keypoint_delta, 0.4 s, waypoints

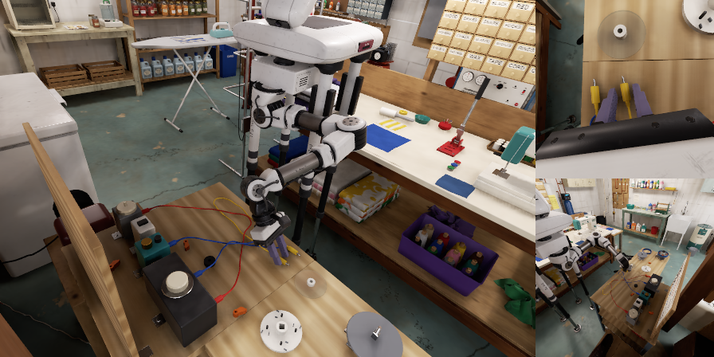R 98 691 589, 41 86 -30, -58 -1 -82, 28. Base. Camera 710, 5 58 82, 100 -9 0

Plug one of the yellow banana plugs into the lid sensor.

R500504500
